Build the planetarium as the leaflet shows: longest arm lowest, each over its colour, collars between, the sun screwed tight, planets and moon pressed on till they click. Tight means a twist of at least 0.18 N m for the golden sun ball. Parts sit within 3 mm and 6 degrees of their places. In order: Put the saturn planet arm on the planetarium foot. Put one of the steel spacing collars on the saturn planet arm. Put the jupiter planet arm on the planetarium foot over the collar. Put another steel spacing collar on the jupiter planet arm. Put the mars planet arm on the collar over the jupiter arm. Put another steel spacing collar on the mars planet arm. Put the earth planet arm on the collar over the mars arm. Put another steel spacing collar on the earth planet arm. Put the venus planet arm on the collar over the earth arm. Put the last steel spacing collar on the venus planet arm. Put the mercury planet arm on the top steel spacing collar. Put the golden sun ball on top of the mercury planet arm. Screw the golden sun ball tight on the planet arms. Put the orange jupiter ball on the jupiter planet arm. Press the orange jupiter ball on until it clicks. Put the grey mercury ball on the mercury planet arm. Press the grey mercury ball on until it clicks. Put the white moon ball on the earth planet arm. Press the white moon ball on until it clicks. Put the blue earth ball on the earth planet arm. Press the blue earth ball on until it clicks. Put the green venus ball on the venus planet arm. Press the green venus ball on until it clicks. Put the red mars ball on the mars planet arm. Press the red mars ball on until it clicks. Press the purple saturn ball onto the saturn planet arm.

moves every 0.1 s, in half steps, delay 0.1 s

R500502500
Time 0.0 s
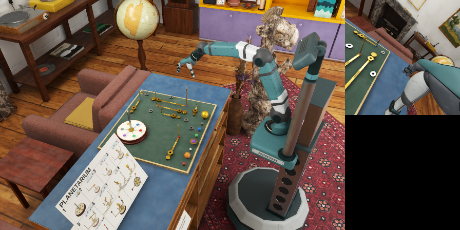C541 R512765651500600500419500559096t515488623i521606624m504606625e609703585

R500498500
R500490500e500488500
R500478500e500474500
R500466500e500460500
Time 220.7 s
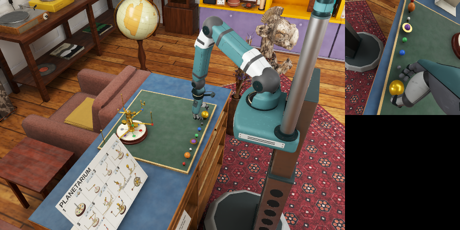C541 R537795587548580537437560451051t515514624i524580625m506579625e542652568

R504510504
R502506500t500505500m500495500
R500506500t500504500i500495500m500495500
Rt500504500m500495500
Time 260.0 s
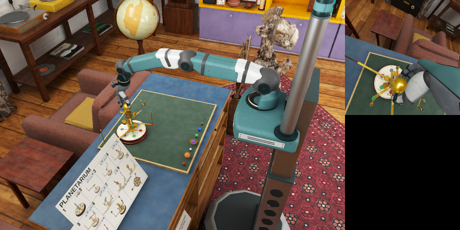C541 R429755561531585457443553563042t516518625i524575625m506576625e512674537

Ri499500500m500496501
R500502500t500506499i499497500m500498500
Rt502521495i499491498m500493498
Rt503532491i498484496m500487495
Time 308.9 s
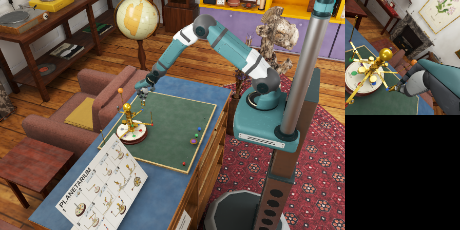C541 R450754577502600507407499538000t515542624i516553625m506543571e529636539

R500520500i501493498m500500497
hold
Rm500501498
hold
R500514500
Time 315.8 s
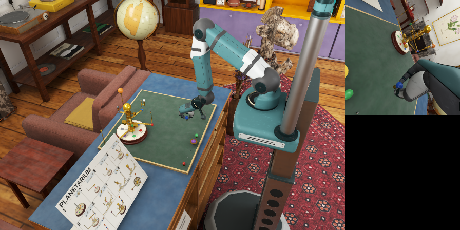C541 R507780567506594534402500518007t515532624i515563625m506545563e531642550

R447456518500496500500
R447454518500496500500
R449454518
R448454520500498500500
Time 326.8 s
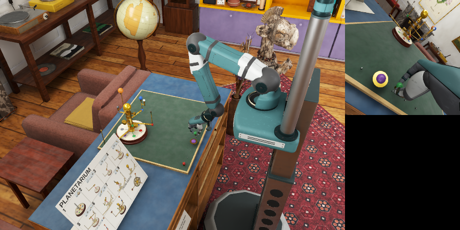C541 R521795549503600507411500546005t515534624i515563626m507544567e523660551

R444454500500490500500
R442452500500490500500
R442454500498492500500m500501498
R440454498498492500500
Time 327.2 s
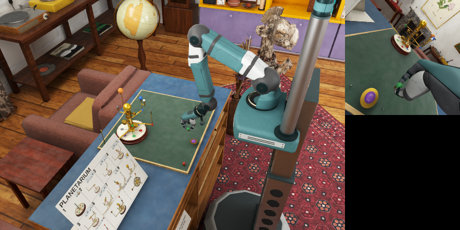C541 R510786549502600507408500540005t515534624i515563626m507544564e524647544

R440454498500492500500
R440454498500492500500
R440454498500492500500
R438454496500492500500
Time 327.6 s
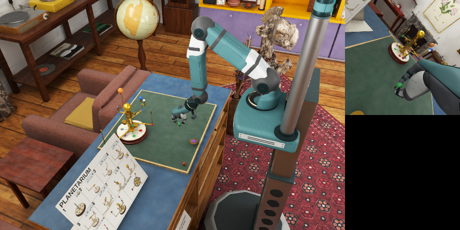C541 R498776549502600507406500535006t515534624i515563626m507545562e528636538

R440456496500492500500
R438456496500494500500
R438456496500494502500
R438458494500494502500
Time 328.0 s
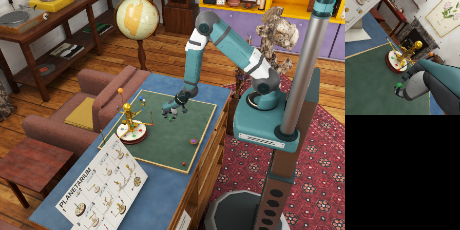C541 R484765548502600507404500529006t515534624i515563626m507545562e533627531

R438460492500494500500
R436460493500494500500
R436460493500494500500
R436460491500494500500
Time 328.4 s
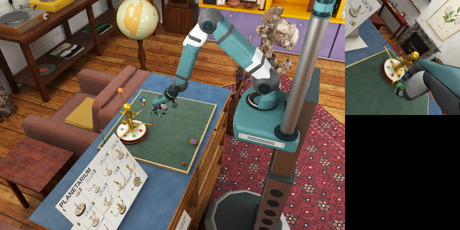C541 R473757547502600507403500525006t515534624i515563626m507545562e534625528

R435464489500494500500
R435468487500494500500
R433472487500494500500
R429476487500494502500
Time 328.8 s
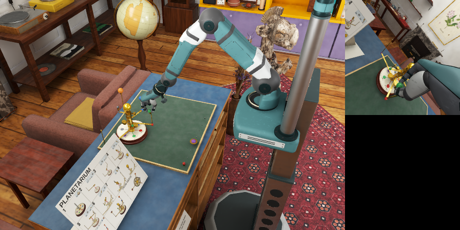C541 R458748545502600507402500520006t515534624i515563626m507545562e533624525

R427488487500494502500
R427500487500494502500
R435520487500494500500
R443532490
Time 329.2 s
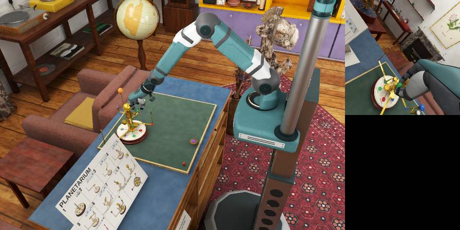C541 R443746543501600507401500516006t515534624i515563626m507545562e527630523

R462536493500498502500
R480530497500498502500
R494518500
hold
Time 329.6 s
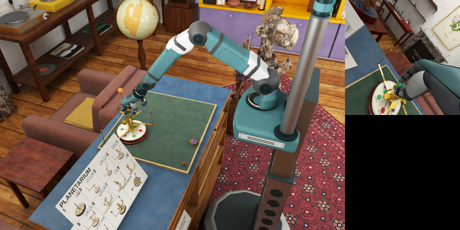C541 R436752542501600507401500514006t515534624i515563626m507545562e523637524

hold
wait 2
R502504500
R502510500
R502512500
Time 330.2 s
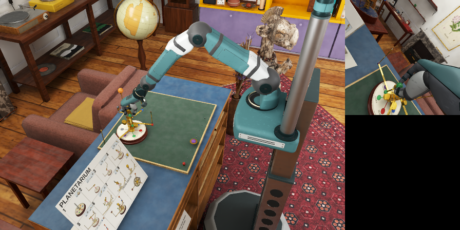C541 R436753542501600507401500514006t515534624i515563626m507545562e523637524

R500512500
R502510500
hold
R502504500
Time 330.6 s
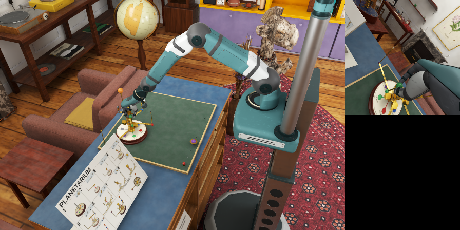C541 R436755542501600507401500514006t515534624i515563626m507545562e522638524

hold
hold
Rt500504499i501496499
Rt501500500i500499500
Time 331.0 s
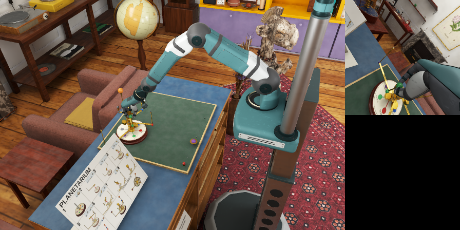C541 R436755542501600507401500514005t515534624i515563626m507545562e522638524

Rt500498500i500502500
Rt500496500i500504500
Rt500495500i500505500
Ri500503500m500500501
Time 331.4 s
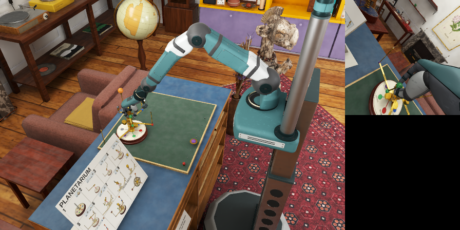C541 R437755542501600507401500514010t515531624i516566626m507545562e522638524

Rt500497500i500501500m500499505
Ri500499500m500499506
R500496500t500499500m499500506
R500484500m499500506
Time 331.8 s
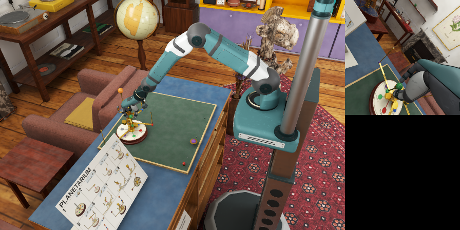C541 R437755542501600507401500514014t515527624i515568626m507544566e522638524

R498476500t500505500i500493500m499499506
R496480502500500500500m500499505
R496490504t500505500i500493500
Rt500505500i501494500
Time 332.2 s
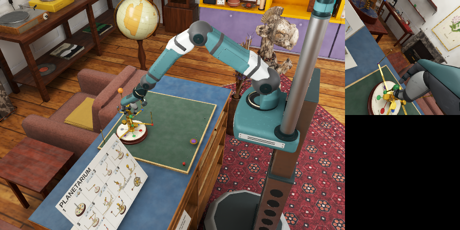C541 R436751542501600507401500514007t515531624i516562626m506543574e524635524

Rt500504500
R500500500t500504500i501493500
Rt500505500i501493499
Rt499505500i500493499
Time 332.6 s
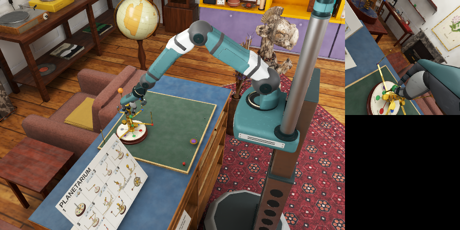C541 R436751542501600507401500515000t515535625i516557626m506543574e524635524

Rt500505500i500496499
R500504500t500505500
R500506500t501504499i501495499m500500499
R500510500t501508497i502491497m500500497
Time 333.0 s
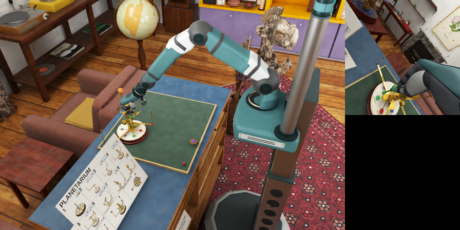C541 R436750542501600507401500514000t515539625i516552626m506543574e524635524

R500514500t500505498i501495498
R500516500m500500497
R500518500t501508497i501492497m500500497
R500522500i501491497m500500497
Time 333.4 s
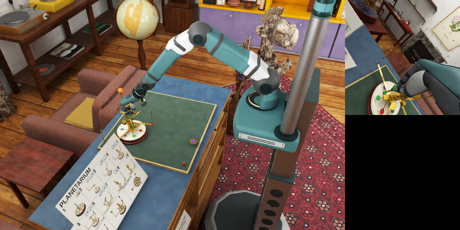C541 R436752542500600507401499514000t515540624i517551625m506543571e523636524

Rt501507498m500500497
Ri501492497
hold
Rm500501499
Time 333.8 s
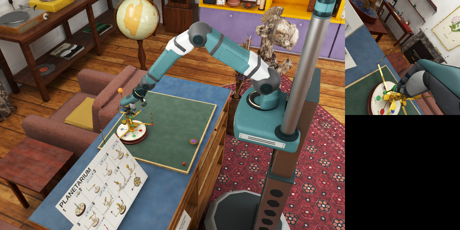C541 R436752542500600507401499514000t515540624i517550625m506543568e523637524

R502516500
R500502500
R502484498
R513464489t501508498
R530450474500496500500t501508497
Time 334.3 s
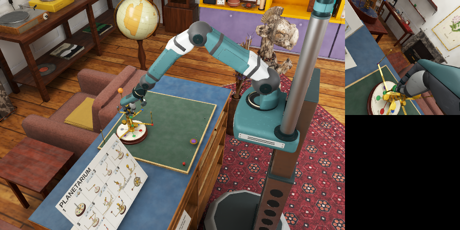C541 R436751542501600507401500514000t515540624i517550625m506544567e524636523

R558462450500492500500t501504498i500498499m500499501
R583486434500490500500t501494499i499508500m500499505
R597516429500490498500t500488500i498517501m500499507
R599536431500490498500i498514500m500500506
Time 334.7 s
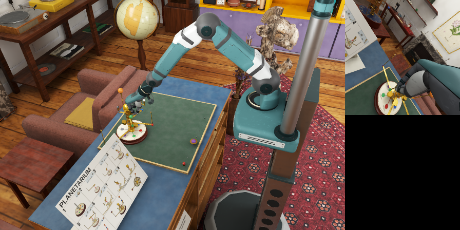C541 R449744531500600507400499509000t515538624i516554625m506543570e533623517

R599554437498490498500i499509500m500500502
R597566439498490500500t500496500m500500501
R594574443500490500500
R592578444500490498500
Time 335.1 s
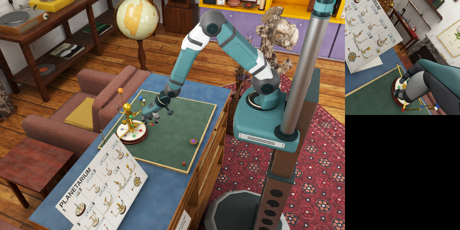C541 R469755518499600507400499502011t515528624i515565625m506543574e532623513

R588580446500490498500
R586584448500488500500
R584588450500488500500
R582590452500488498500
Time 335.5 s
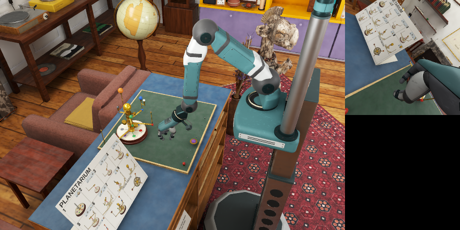C541 R488771508499600507400499494012t515528624i515565625m506543574e523634509

R573584457500488498500
R561574462500490500500
R544558473500492500500
R527540482500494500500
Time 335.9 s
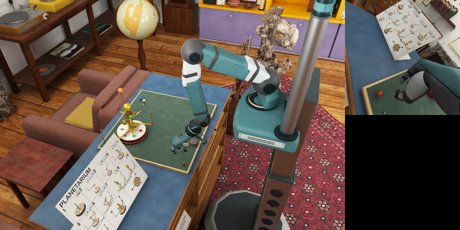C541 R500785500499600507401500487012t515528624i515565625m506543574e515647504

R513522491
R504508496
hold
hold
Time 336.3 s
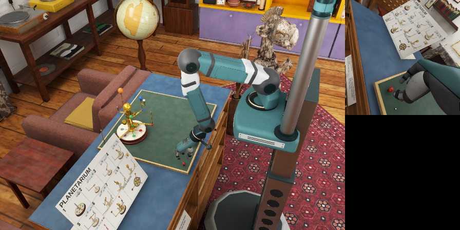C541 R504791498499600507401500484012t515528624i515565625m506543574e512653502

R500514500
R498528500
R498540500
R498542498
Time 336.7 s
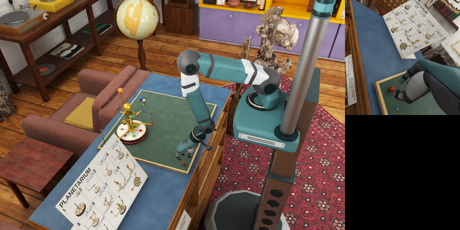C541 R504793498499600507401500484012t515528624i515565625m506543574e511656501

R498538498
R500528500t500504500i500495500
R500518500
R500510500t500504500
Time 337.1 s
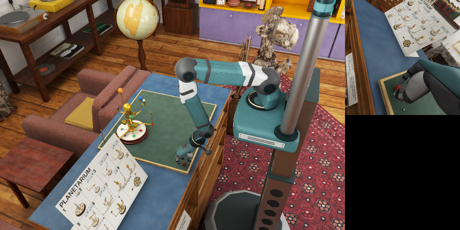C541 R504801498499600507401500484009t515529624i515564625m506543574e509664501

Rt500504500i500495500
R500504500i500495500
Rt500499500i500499500
Rt501504499i501496498m500500499
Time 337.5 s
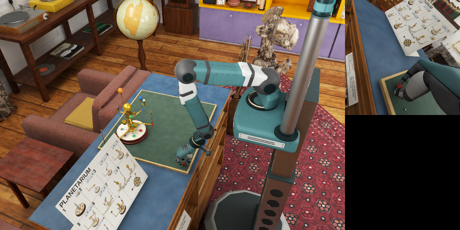C541 R504801498499600507401500484005t515532624i516559626m506543574e509665501

Rt501508498i501493497m500500497
hold
R500500500t501508498m500500497
R500490500m500500497
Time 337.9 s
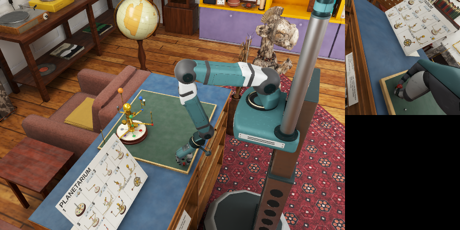C541 R504801498499600507401500484004t515532624i516559625m506543572e509665501

R500476502m500500497
R498460502m500500497
R496452506500502500500
R485444513500506500500m500500497
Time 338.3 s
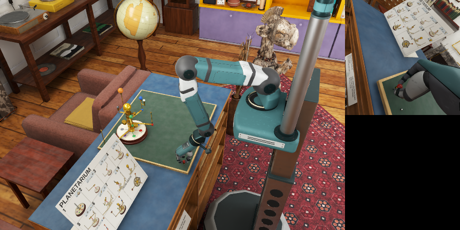C541 R503795498499600507401500484004t515532624i516559625m507544568e511656502

R474442522500508500500
R468444532500510500500
R465448538500510500500m500500497
R463448539500512500500
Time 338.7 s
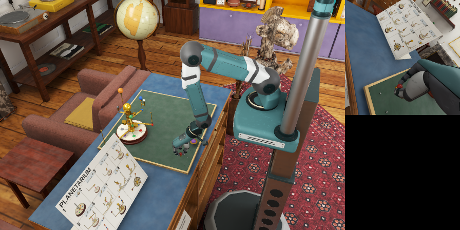C541 R499784502499600507401500489004t515532624i516559625m507544566e516646505

R465448542500512500500
R469448544500512500500m500501498
R471448546500512500500
R472448548500512500500
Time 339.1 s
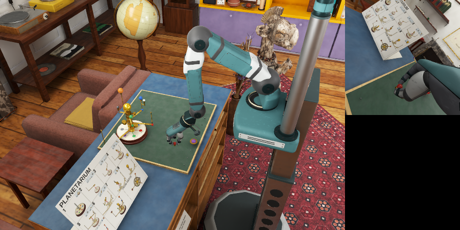C541 R492773510500600507400500497004t515532624i516559625m507544564e523634511

R472450548500512500500
R472450550500512500500
R472452552500512500500
R472456554500512500500
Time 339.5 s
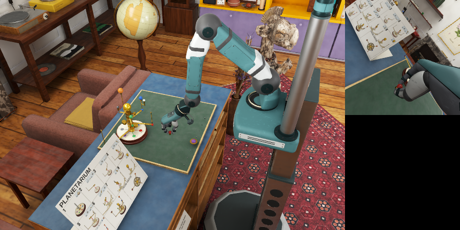C541 R485761521500600507400500507004t515532624i516559625m507545563e534622517

R470460556500512500500
R466466560502512500500
R464472562502510500500
R460480561500510500500
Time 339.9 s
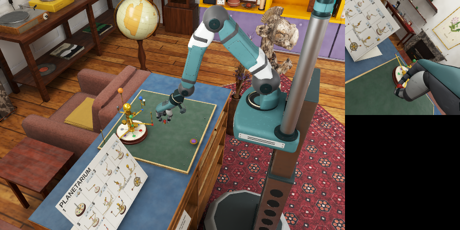C541 R480753531501600507401500515004t515532624i516559625m507545563e538619520

R458486561500512500500
R456496561500510500500
R454502561500510500500
R456510559500508500500
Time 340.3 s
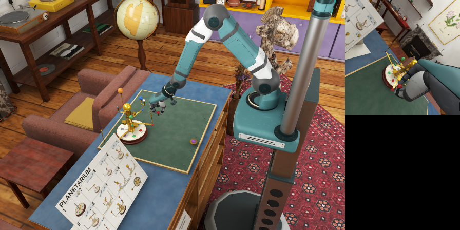C541 R471750543502600506402500522004t515532624i516559625m507545563e538620524

R458514553502506500500
R467516540502504500500
R478516526500504502500
R491510513
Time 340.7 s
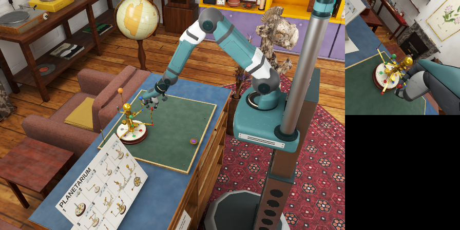C541 R462752554502600507404500527004t515532624i516559625m507545563e533627530

R498504506
hold
hold
R500504500
R500506502
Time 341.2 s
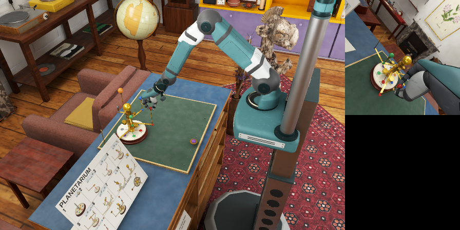C541 R461753555502600506404500528004t515532624i516559625m507545563e533627530

R500510502
R500514500
R500514500
R500510500
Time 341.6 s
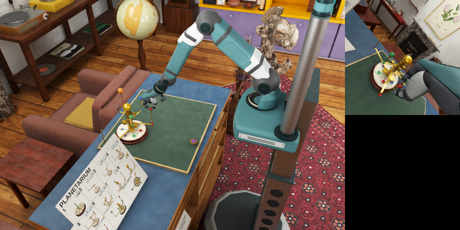C541 R461755555502600506404500528004t515532624i516559625m507545563e531628531

R500506500
hold
hold
Rt501506498i501495499
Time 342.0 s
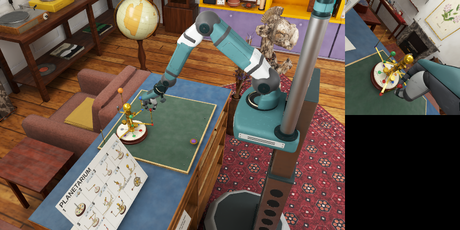C541 R461756555502600507404500528004t515532624i516559625m507545563e531629531

Rt500502500i500498500
Rt500499500i500501500
Rt500496500i500503499
Rt500496500
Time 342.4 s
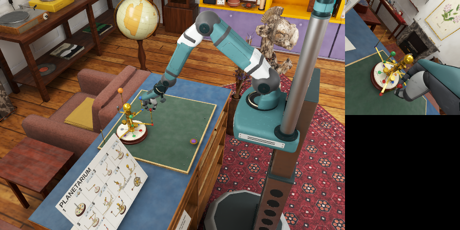C541 R461756555502600507404500528006t515531624i516560626m507545562e531629531

Ri500503500
Rt500499500i499503500m500500502
Ri499503501m500499507
R500500500m500500506
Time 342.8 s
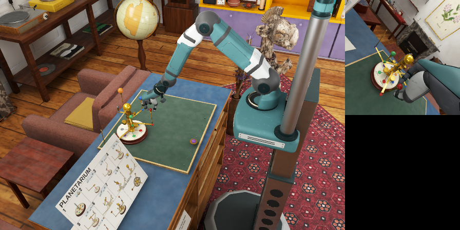C541 R461756555502600507404500528011t515528624i515564625m507545563e531629531

R500490500m500500504
R500480500t500505500i501494500m499500507
R500478502
R500484502i501493500
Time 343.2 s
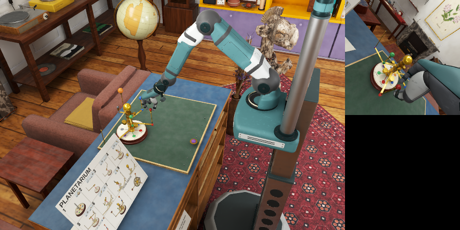C541 R461753555502600507404500528008t515530624i515563626m506544571e533627530

R498492502t500504500i500495500
Rt500503500
R500502500t500501500i500497499
Rt500504499i501493498m500500498
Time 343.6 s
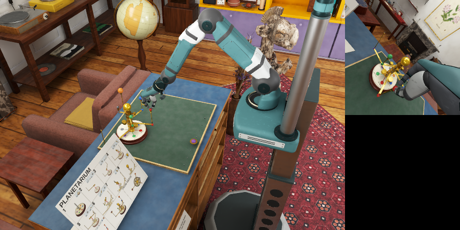C541 R461751555502600507404500528000t515535624i516557626m506544574e534626530

Rt500504500i501495500m501500500
hold
Rt500503501i500498501m500500501
Rt500504500
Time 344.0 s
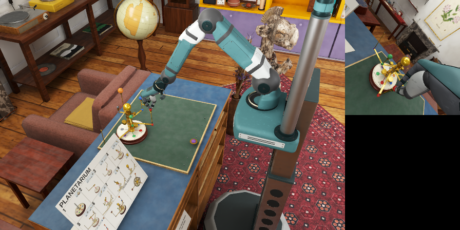C541 R461751555502600507404500528000t515538624i517553626m507544574e534626530

R500506500t500505500
R500510500t500504499i501495499
R500514500t500505498m500500497
R500516500
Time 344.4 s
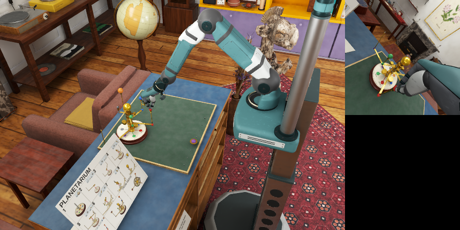C541 R461752555502600507404500528000t515540625i517551626m506544574e533627530

R500518500t501508497i501492497m500500497
R500520500t501512496i502489496m500500497
Rm500500497
R502518500m500500497
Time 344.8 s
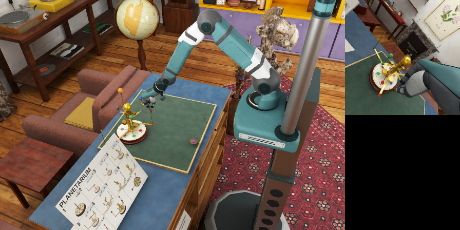C541 R461753555501600507404499528000t515540624i517550625m506544570e532627530

Rm500500497
hold
Rm500500497
Rt501505499i500499500m500500499
Rt500487503i498516503m500500502
Rt499469503i497539502m500500506
